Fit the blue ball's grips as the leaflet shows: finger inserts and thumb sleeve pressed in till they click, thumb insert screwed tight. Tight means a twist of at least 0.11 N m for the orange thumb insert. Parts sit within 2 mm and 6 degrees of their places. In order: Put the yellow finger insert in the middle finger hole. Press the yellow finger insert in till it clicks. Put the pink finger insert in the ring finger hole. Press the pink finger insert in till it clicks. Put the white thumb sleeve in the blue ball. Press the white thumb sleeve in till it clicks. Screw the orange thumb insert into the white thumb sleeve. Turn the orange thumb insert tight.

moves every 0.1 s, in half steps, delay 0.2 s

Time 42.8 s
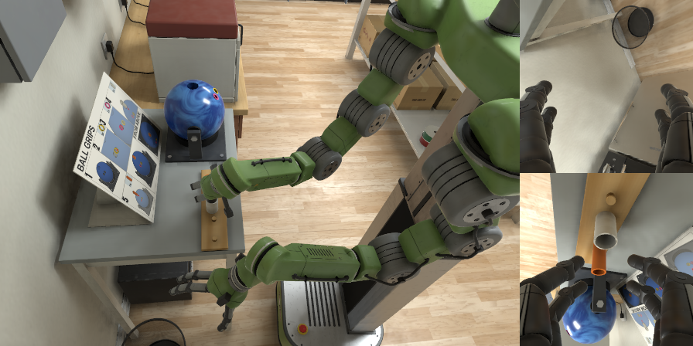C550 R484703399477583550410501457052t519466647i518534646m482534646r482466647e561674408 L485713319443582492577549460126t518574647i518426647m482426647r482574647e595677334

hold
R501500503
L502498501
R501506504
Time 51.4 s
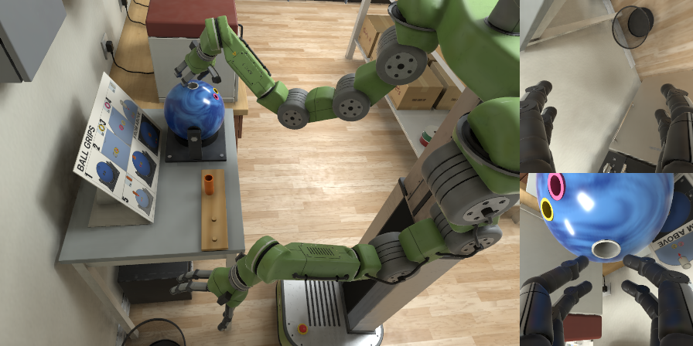C550 R461669490459583539431500428038t519473647i518527647m482526647r482474647e545664449 L485712319443582492577549460126t518574647i518426647m482426647r482574647e595677334

R503506499t500505500i500494500m500495500r500505500
R503504499t500505500i500494500m500495500r500505500
R503504499t500505500i500494500m500495500r500505500
R502504501t500505500i500494500m500495500r500505500
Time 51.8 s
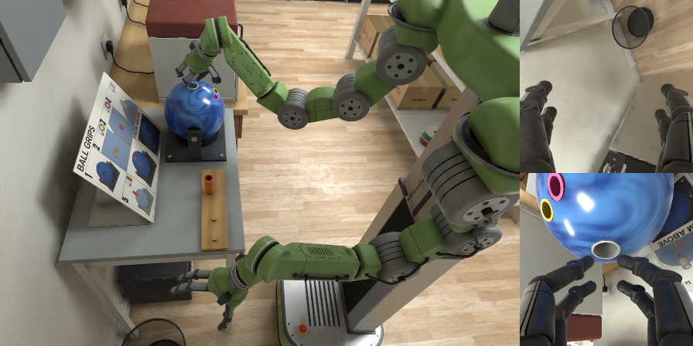C550 R461670490459583539431500428025t519479647i518520647m482521647r482479647e545664449 L485712319443582492577549460126t518574647i518426647m482426647r482574647e595677334

R502504501t500505500i500494500m500495500r500505500
R503506499t500505500i500494500m500495500r500505500
R503506499t500505500i500494500m500495500r500505500
R503506499t500505500i500494500m500495500r500505500
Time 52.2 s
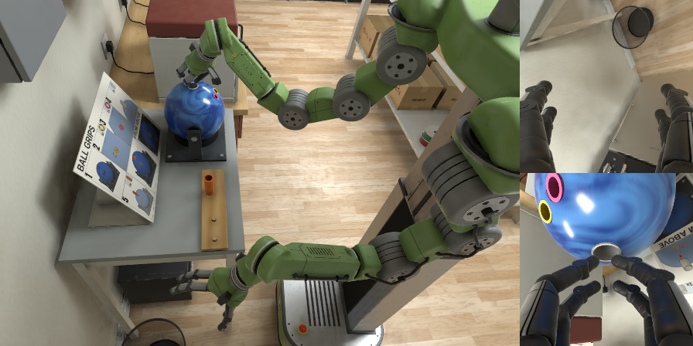C550 R460671490459583539431500428012t519485647i518513647m482515647r482485647e546665449 L485712319443582492577549460126t518574647i518426647m482426647r482574647e595677334

R503510499t500505500i500494500m500495500r500505500
R503516499t500505500i500495499m500495500r500505500
R503520499t500504500m500495500r500505500
R503524499t500503499i500495498m500496498r500504498
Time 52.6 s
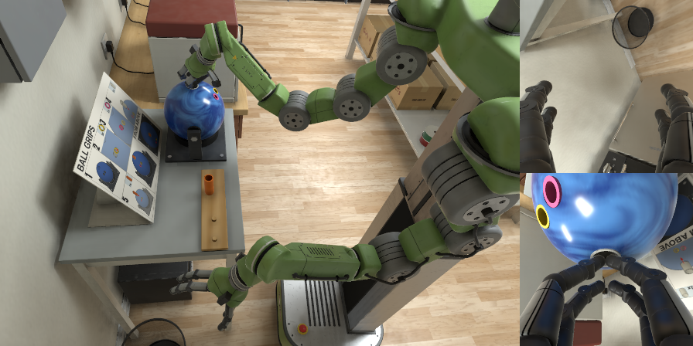C550 R460673490459583539431500428000t519492647i518506647m482509647r482491647e547666449 L485712319443582492577549460126t518574647i518426647m482426647r482574647e595677334

R503534499t500508496i500487494m500488494r500512494
R503540499t500513493i500481490m500482490r500519490
R504540499t500514493i500480489m500481490r500519490
hold
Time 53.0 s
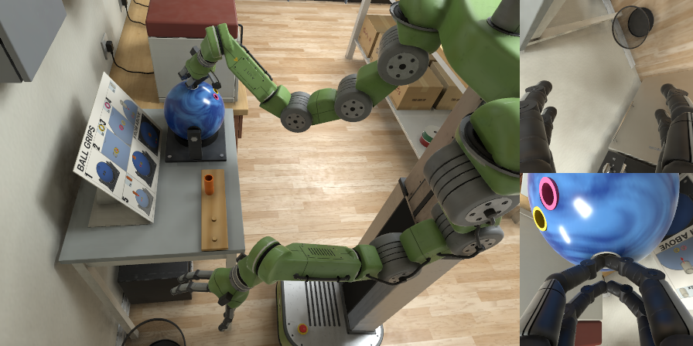C550 R460674490458582539430499428000t518493646i518504646m482506646r482494646e547667448 L485712319443582492577550460126t518574647i518426647m482426647r482574647e595677334

hold
R503526499i500481490
R504510495m500482491
R508486482502494494500t501508496i500488494m500488494r500511494
R514464458503486492500t501502498i500497498m500497498r500503498
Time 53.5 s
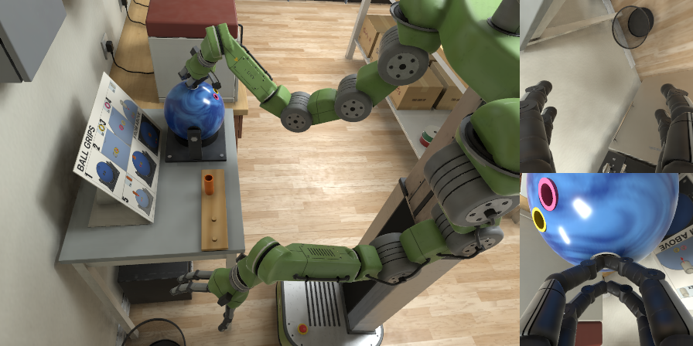C550 R460674490458582539430498428000t518494646i518504645m482505646r482495646e547667449 L485712319443582492577550460126t518574647i518426647m482426647r482574647e595677334

R526468424505472491500t500492500i500510501m500509501r500491501
R533490397506458487500t500486500i500517501m500515501r500485501
R534506395506444481500t500486501i500517501m500516501r500484501
R528514406506432477500
